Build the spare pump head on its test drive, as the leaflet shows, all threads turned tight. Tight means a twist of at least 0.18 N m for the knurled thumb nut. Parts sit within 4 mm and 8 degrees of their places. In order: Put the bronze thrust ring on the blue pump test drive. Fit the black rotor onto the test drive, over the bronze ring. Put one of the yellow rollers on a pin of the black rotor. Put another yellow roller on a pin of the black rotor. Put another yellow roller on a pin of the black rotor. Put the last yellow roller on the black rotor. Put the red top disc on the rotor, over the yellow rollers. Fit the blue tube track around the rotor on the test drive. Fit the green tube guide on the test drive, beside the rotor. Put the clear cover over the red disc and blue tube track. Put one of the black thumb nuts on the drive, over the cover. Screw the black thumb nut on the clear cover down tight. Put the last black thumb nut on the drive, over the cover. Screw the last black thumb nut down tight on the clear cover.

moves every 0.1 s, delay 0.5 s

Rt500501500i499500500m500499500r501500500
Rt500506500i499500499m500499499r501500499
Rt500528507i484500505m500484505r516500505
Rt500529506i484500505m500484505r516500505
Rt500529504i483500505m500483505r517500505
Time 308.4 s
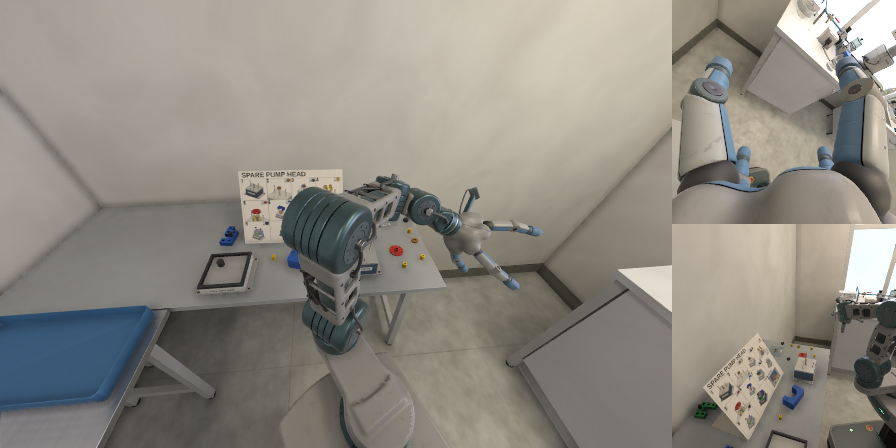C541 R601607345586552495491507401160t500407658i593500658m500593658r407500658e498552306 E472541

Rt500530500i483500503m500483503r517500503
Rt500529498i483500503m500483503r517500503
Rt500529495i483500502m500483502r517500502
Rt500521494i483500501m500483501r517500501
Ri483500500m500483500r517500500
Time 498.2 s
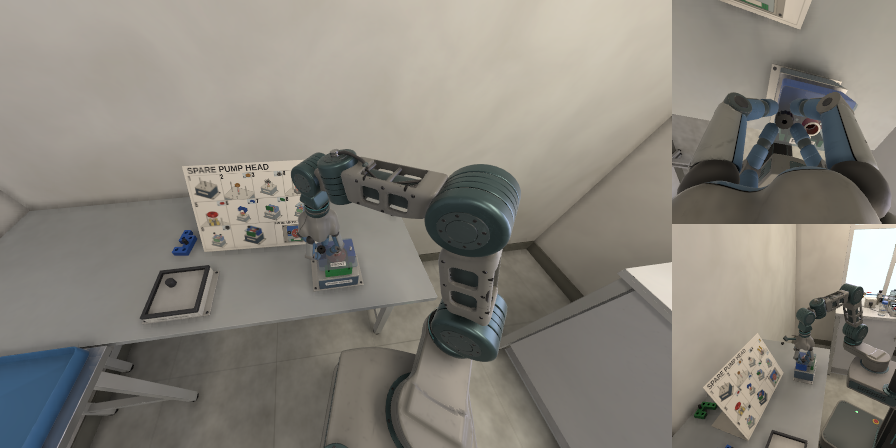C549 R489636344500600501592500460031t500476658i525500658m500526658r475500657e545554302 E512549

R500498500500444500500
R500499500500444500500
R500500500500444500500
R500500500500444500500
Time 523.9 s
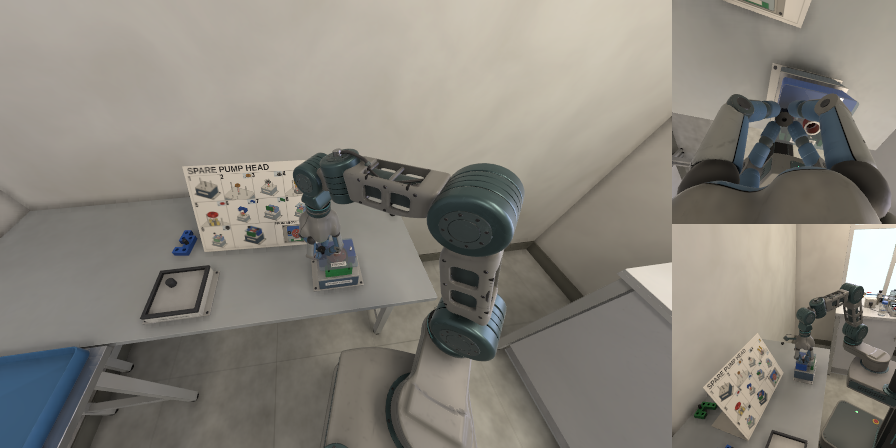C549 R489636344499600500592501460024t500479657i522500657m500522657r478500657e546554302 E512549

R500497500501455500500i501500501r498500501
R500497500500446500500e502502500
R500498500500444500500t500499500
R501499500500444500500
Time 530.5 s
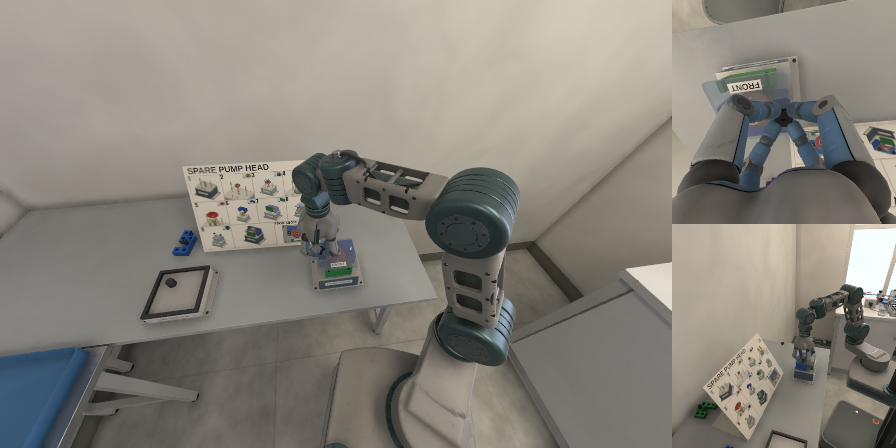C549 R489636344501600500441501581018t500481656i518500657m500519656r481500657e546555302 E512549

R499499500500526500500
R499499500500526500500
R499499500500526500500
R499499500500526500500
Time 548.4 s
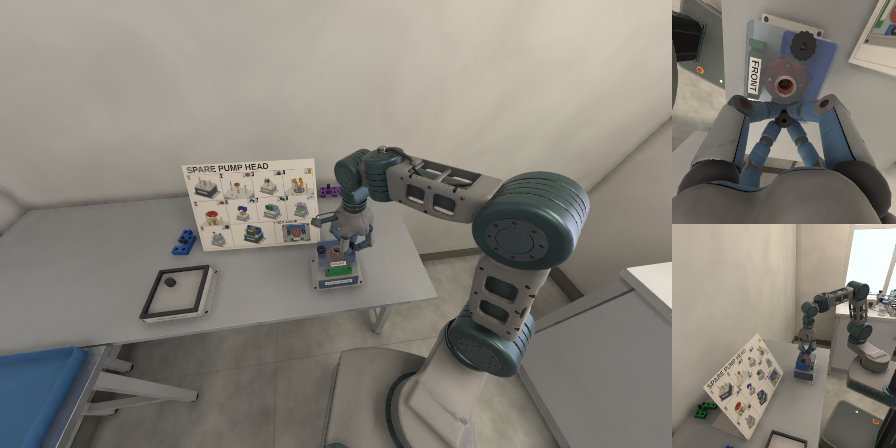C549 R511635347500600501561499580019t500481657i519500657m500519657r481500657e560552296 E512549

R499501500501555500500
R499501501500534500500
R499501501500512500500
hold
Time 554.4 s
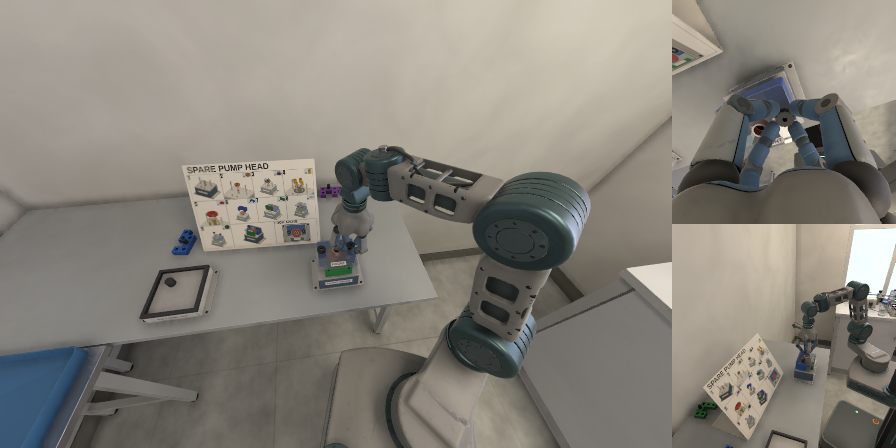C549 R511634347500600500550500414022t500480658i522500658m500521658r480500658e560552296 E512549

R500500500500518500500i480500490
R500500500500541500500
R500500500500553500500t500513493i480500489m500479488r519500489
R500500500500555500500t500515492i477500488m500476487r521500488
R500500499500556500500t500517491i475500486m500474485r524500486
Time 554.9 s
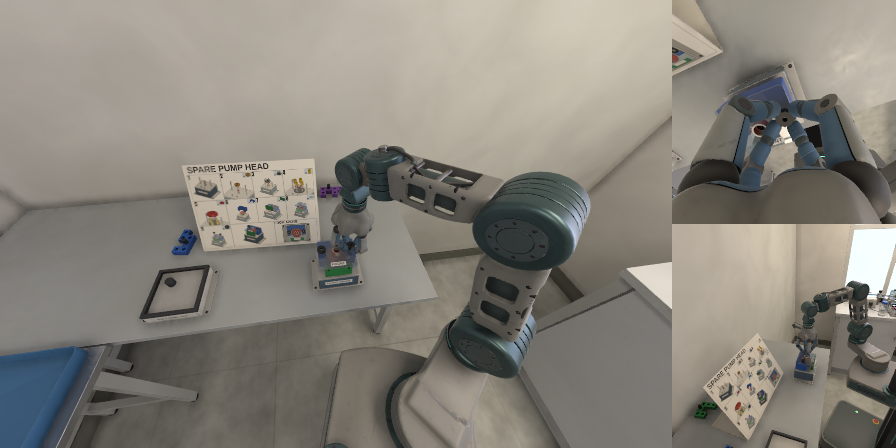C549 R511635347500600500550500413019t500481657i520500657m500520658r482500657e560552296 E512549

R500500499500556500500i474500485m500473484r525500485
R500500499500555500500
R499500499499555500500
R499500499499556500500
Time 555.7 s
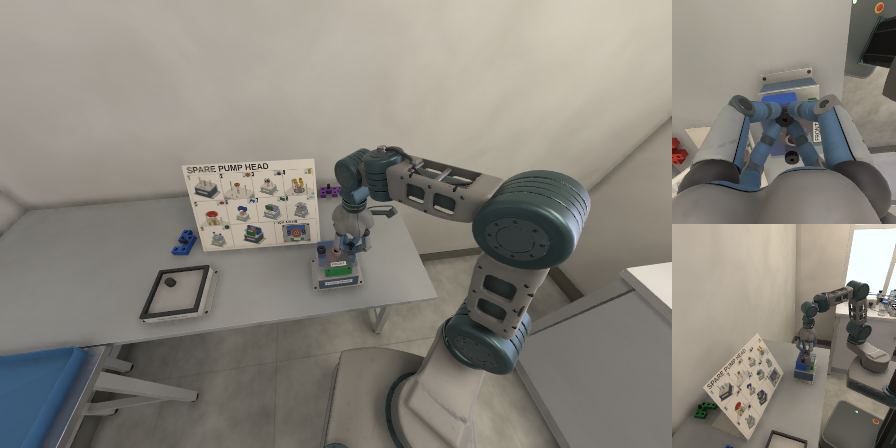C549 R511635347500600500415500447018t500482657i520500657m500519657r482500657e559552296 E512549

R498500499500556500500e501503500
R498500499500556501500
R498500499500555501500
R497500500500555500500
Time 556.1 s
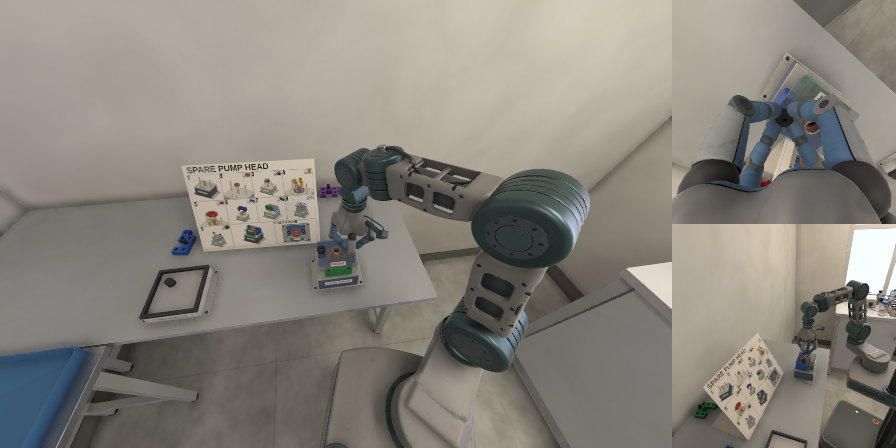C549 R511635347500600500404500527018t500482657i519500657m500519657r482500657e559552296 E512549

R497500500500555500500
R497500500500556501500
R498500500500556501500
R498500500500555500500
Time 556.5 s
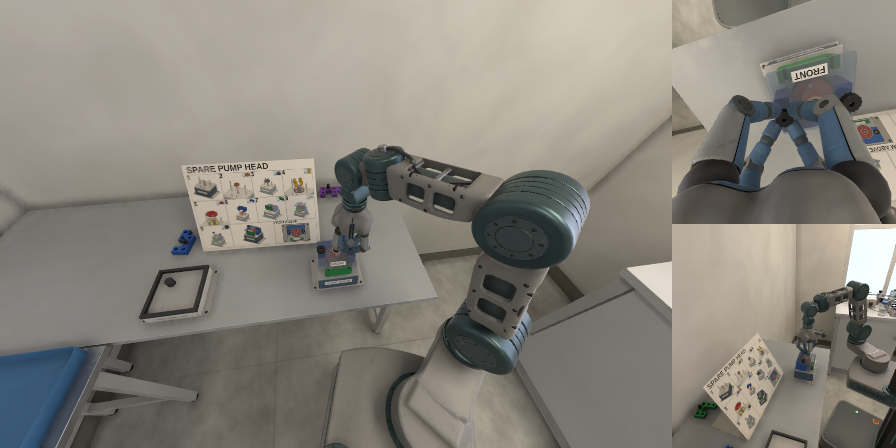C549 R511635347500600500455500589018t500482657i519500657m500519657r482500657e559552296 E512549

R498500501500555500500
R498500501501556500500
R498500501501556500500
R498500501500556501500
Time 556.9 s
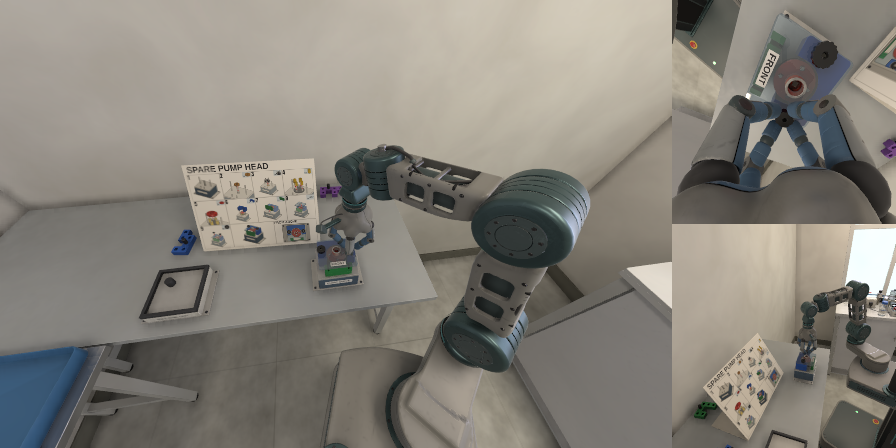C549 R511635347500600500536500593018t500482657i519500657m500519657r482500657e559552296 E512549

R499500501500556501500
R499500501500555500500e501502501
R499500501500554500500
R499500501501537500500
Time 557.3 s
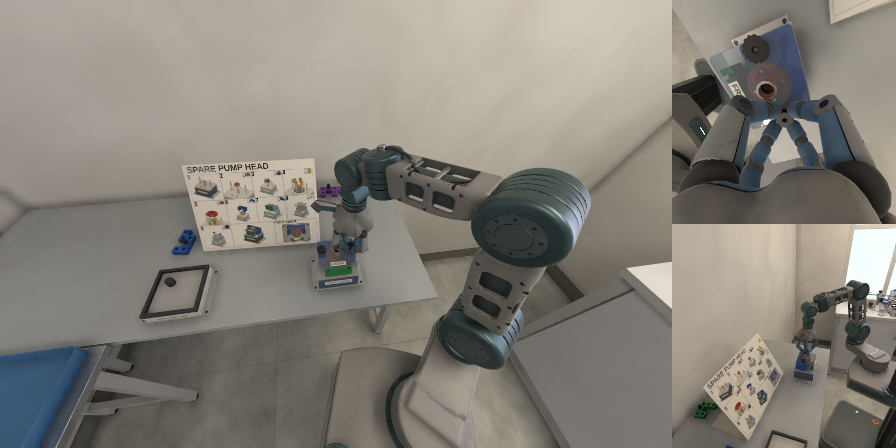C549 R511635347500600500596500526018t500482657i519500657m500519657r482500657e559551296 E512549

R499500501500515500500
R499500501500503500500
hold
hold
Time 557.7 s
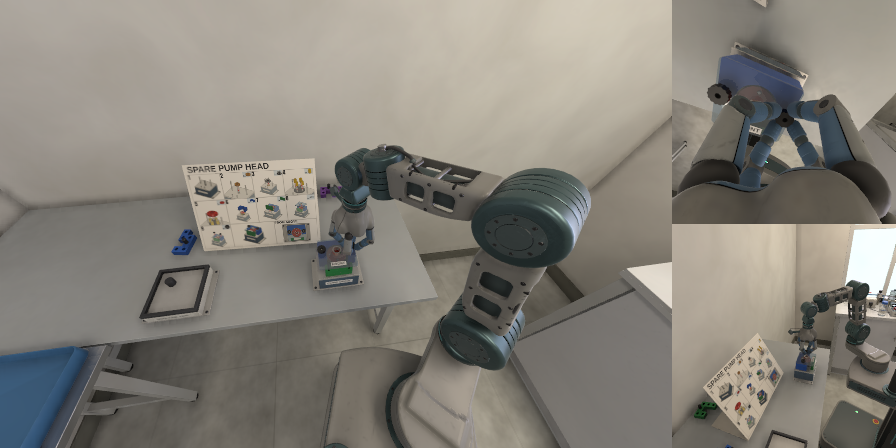C549 R511635347500600500587500450018t500482657i519500657m500519657r482500657e559552297 E512549

Rt500514493i478500488m500477487r522500487
Rt500506497i490500495m500490495r509500495
Rt500499500i501500500m500501500r499500500
Rt500497500i503500500m500503500r497500500
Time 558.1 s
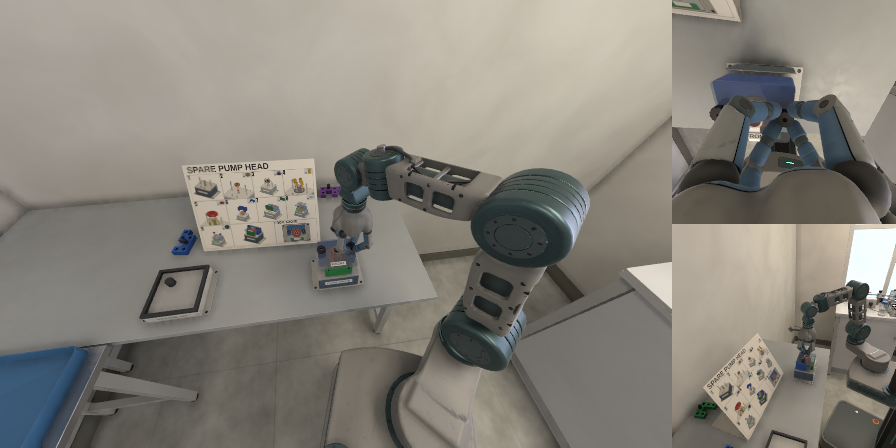C549 R511635347500600500583500444019t500482657i520500657m500520658r482500657e559552297 E512549

Rt500495500i504500500m500504500r496500500
R500500500t500494500i505500500m500505500r494500500
Rt500496500m500504499
Ri502500500
R500500500500498500500m500501500r499500500
R500499500500481500500
R500497500500460500500m500499500
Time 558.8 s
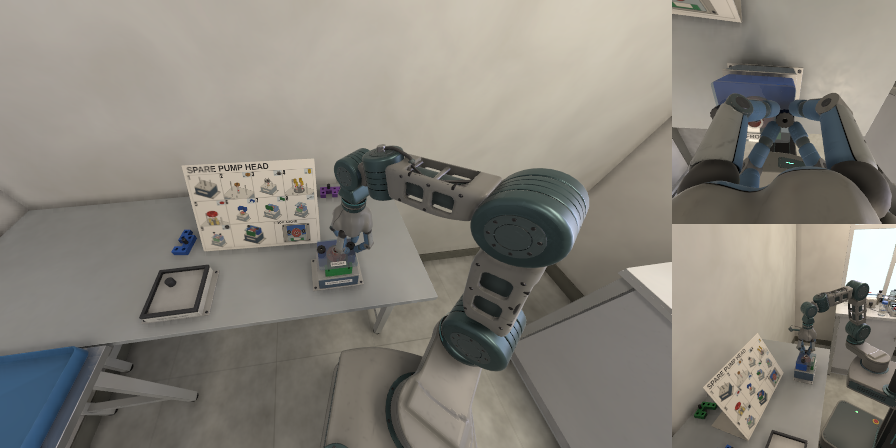C549 R511635347500600500583500445028t500477657i524500657m500524658r478500657e559551296 E512549

R500496500500448500500m500499500
R500497500500444500500
R500499500500444500500
R500500500500444500500
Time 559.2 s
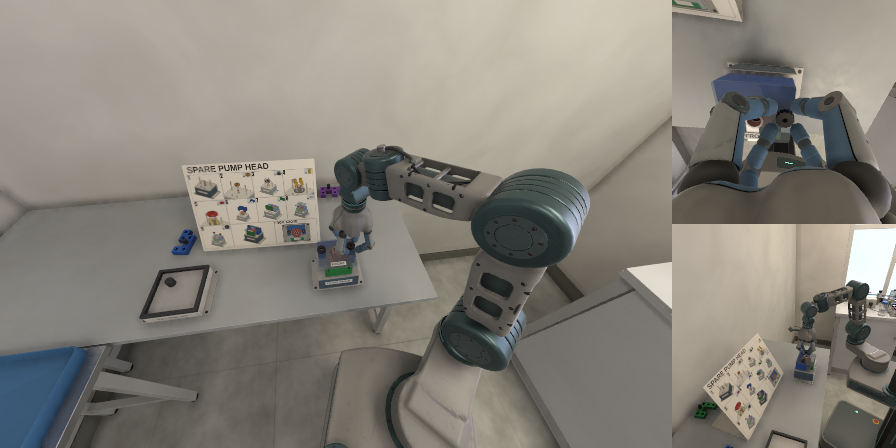C549 R511635347500600500589500455032t500475657i526500657m500526657r475500657e559551296 E512549

R501500500499444500500
R501500501499444500500
R500500501500444500500
R500500500500444500500
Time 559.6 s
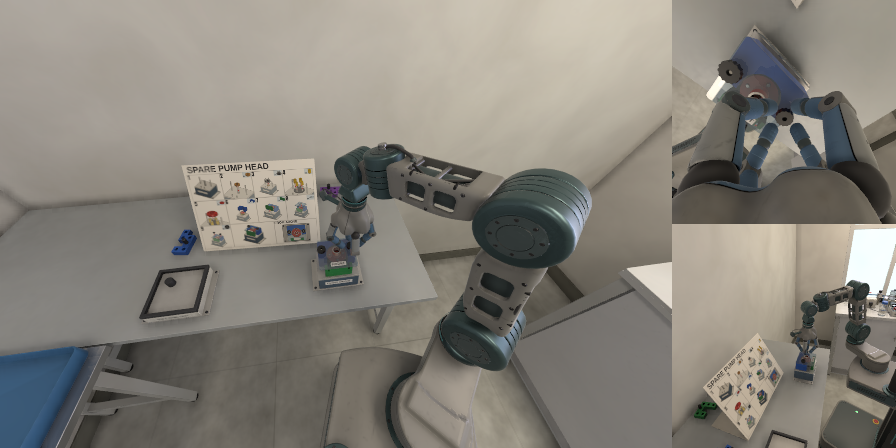C549 R511634347500600500591500542031t500475657i526500657m500526657r475500657e559551296 E512549

R500499499500444500500
R500499500500444500500
R500500500500444500500
R500500500500445500500
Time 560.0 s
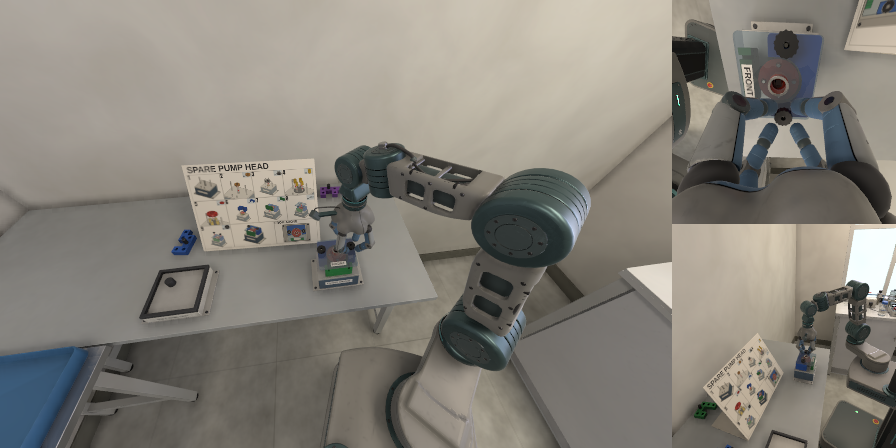C549 R511634347500600500539500592031t500475657i526500657m500526657r475500657e559551296 E512549

R500500500500445500500
R500500500500444499500
R500500500500444499500
R500500499500444500500
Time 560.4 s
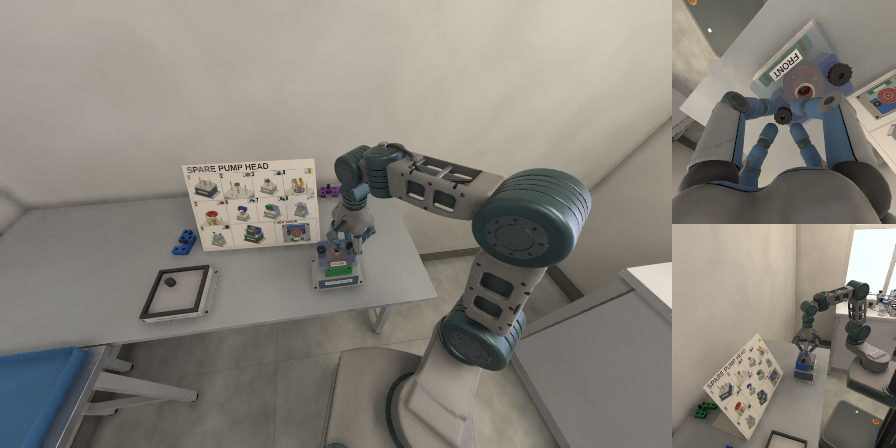C549 R511633347500600500449500586031t500475657i526500657m500525657r475500657e559551296 E512549

R500500499500444500500e501503500
R500500500500444500500
R500500500500444500500
R499500500500444500500
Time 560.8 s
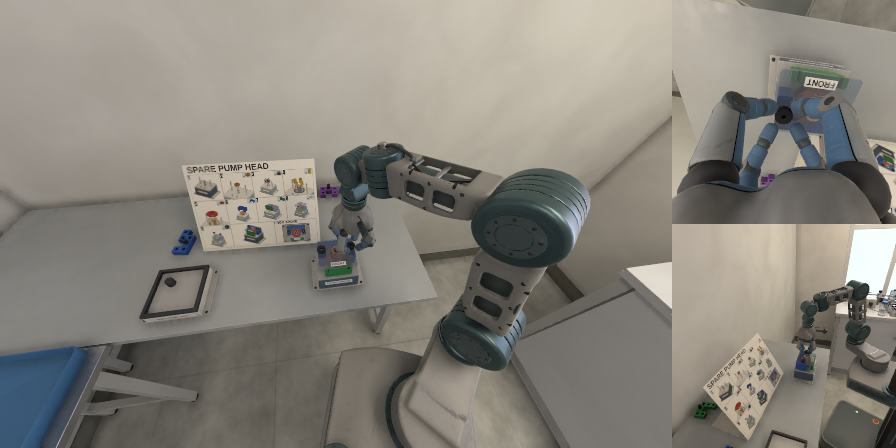C549 R511633347501600500405501530031t500475657i526500657m500525657r475500657e559551296 E512549

R500500500500444500500
R501499500500444500500
R501500500500445500500
R500501500501445500500
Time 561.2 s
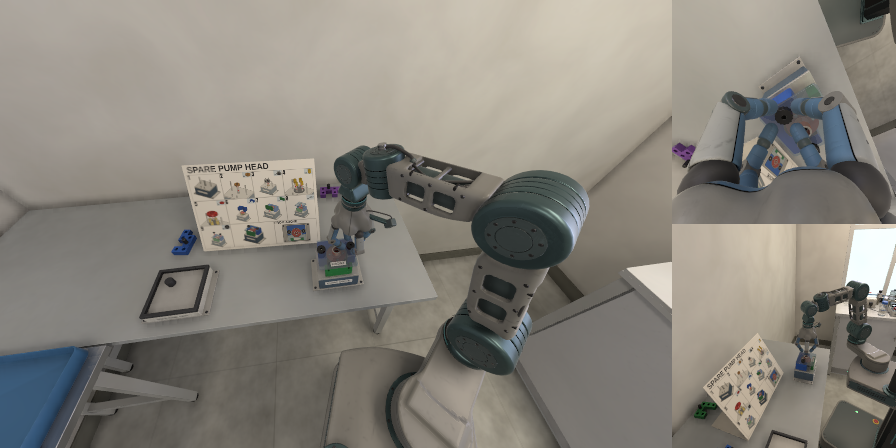C549 R511633347500600500420500441031t500475657i526500657m500525657r475500657e560552296 E512549

R500502500501444500500
R500503500500445500500
R500503500500463500500
R500501500500485500500r498500501
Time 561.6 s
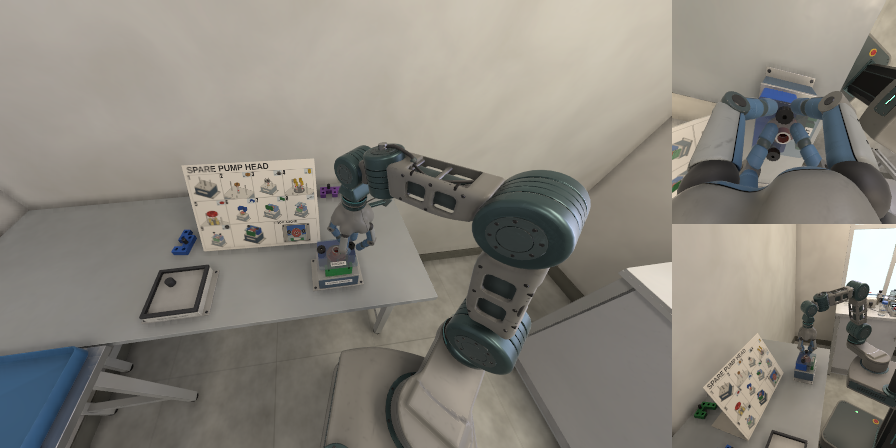C549 R511633347500600500490500401031t500475657i526500657m500525657r475500657e560552296 E512549

hold
Rr497500501
Rr497500501
Rr496500501
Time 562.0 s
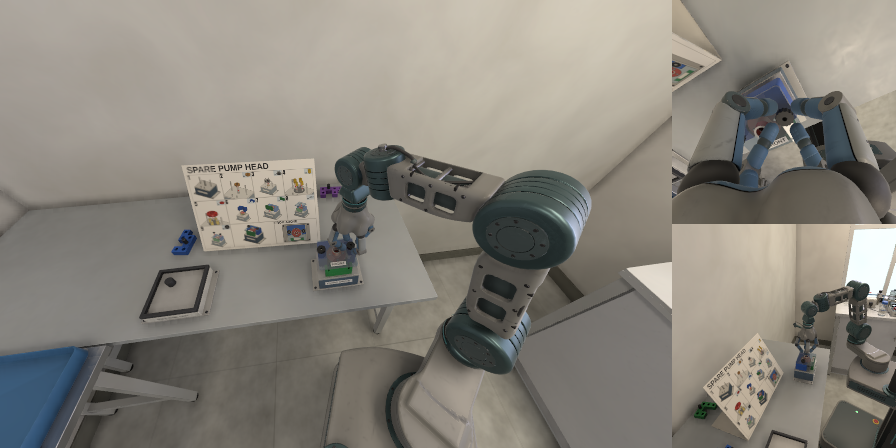C549 R511634347500600500550500413031t500475657i526500657m500525657r477500656e560552296 E512549

Rt500504500i495500500m500495500r503500501
hold
Rm500495500
Rt500504500i495500500m500498500r505500500
Rt500504501i499500500m500500499r506500500
Rt500499500m500498499r501500499
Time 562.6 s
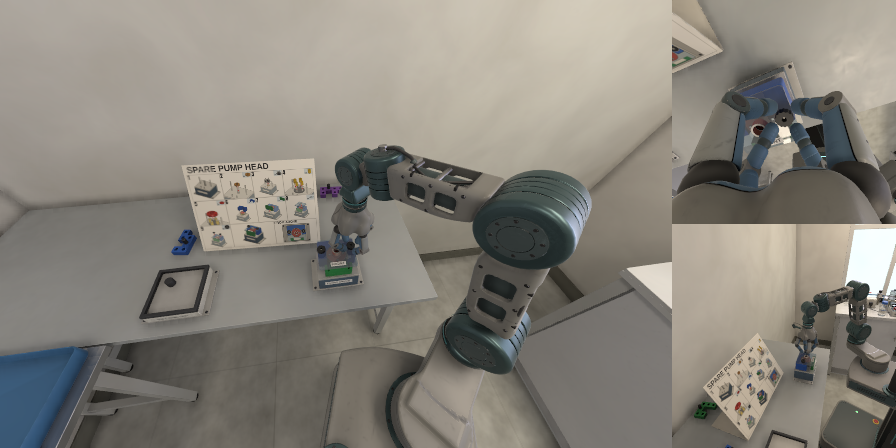C549 R511634347500600500552500415030t500476657i525500657m500525657r476500657e560552296 E512549

R500501500t500504497i490500495m500489495r510500495
Rt500510494i481500490m500480491r518500490
R500500500500509500500t500512494i480500490m500479490r519500490
R500500500500530500500
R500500500500548500500i481500490r519500490
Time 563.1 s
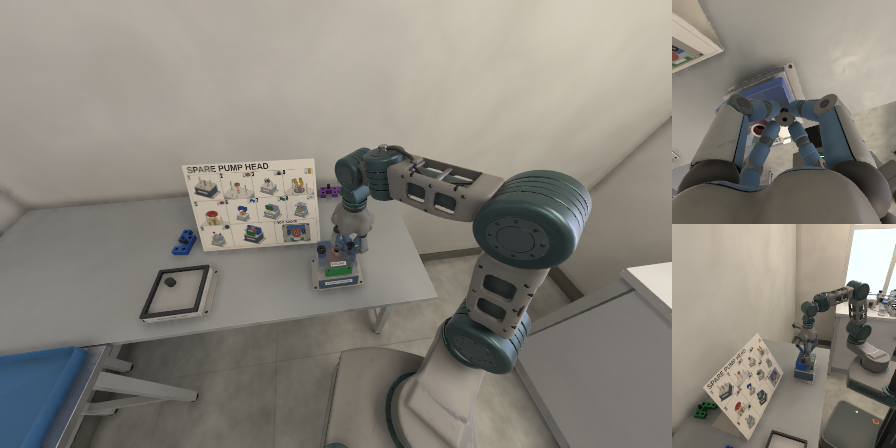C549 R511634347500600500552501414024t500480658i522500658m500523658r480500659e560552296 E512549

R500500500500555500500t500512494i478500488m500478488r521500488
R500500499500556500500t500514493i476500487m500476487r524500486
R500500499500556500500t500515492i474500485m500474485r526500485e502503499
R500500499500556500500r525500485
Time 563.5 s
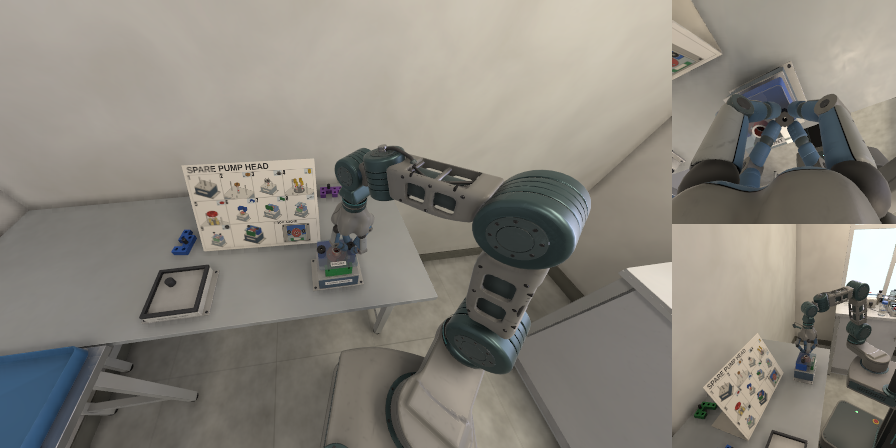C549 R511635347500600500525500403020t500481656i520500657m500520657r481500657e560552296 E512549

R500499499500556501500
R499500499500556500500
R499500498500556500500
R499500498500555500500
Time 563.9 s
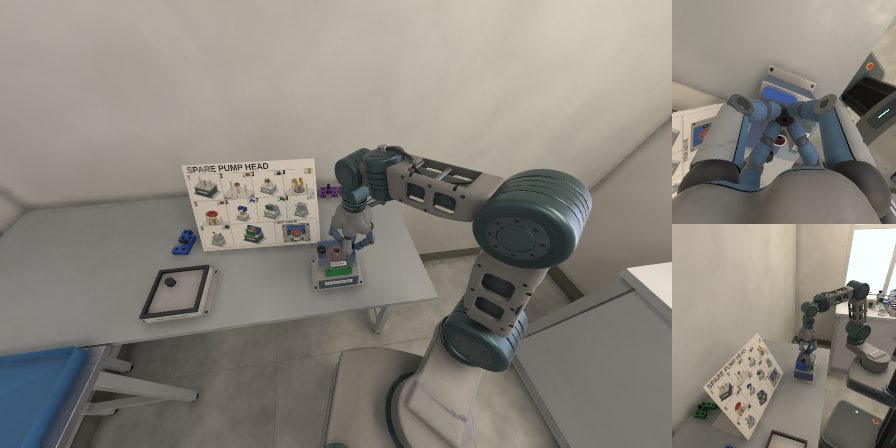C549 R511635347500600501445501417019t500481656i519500657m500519657r482500657e560552296 E512549

R499500499499555500500
R498500499499556500500
R498500499500556500500
R498500499500556500500
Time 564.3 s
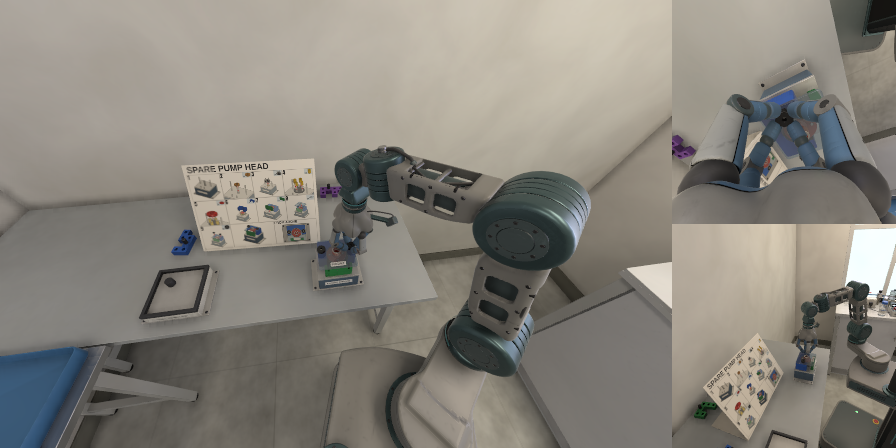C549 R511635347500600501401500485019t500481656i519500657m500519657r481500657e560552296 E512549

R498500499500556501500
R498500499500555501500
R497500499500555500500
R497500500500556500500
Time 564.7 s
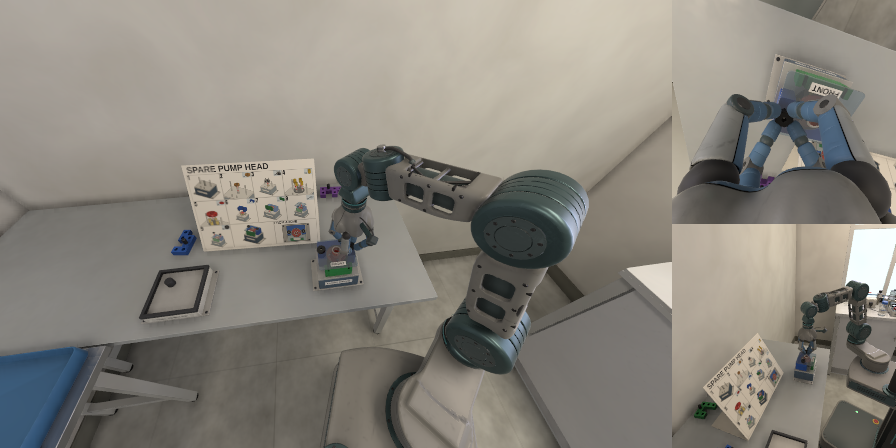C549 R511635347501600500416501555019t500481656i519500657m500519657r481500657e559552296 E512549

R497500500500556500500
R497500500500556500500e500502501
R498500500500556501500
R498500501501556501500
